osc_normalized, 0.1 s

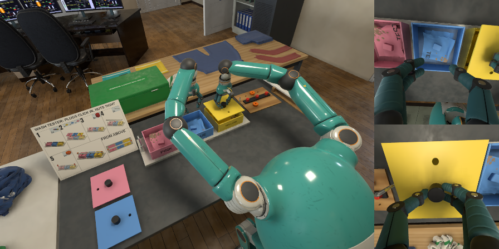R 605 -34 138, -1 0 -100, 0 100 0, 22, tips 0 -23 145, 12 18 146, -12 16 146. L 603 165 205, 0 0 -100, 0 -100 0, 49, tips 0 34 146, 12 -32 147, -12 -32 147. Base. Camera -93 467 850, 66 -25 -71, -43 -90 -9

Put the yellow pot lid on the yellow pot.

[0.001, 0.000, -0.019, 0.000, 0.000, 0.000, 0.88, 0.000, 0.000, 0.000, 0.000, 0.000, 0.000, 0.000, 0.000, 0.000, 0.000, 0.000, 0.000, 0.000, 0.000, 0.000, 0.22, 0.000, 0.000, 0.000, 0.000, 0.000, 0.000, 0.000, 0.000, 0.000, 0.000, 0.000, 0.000]
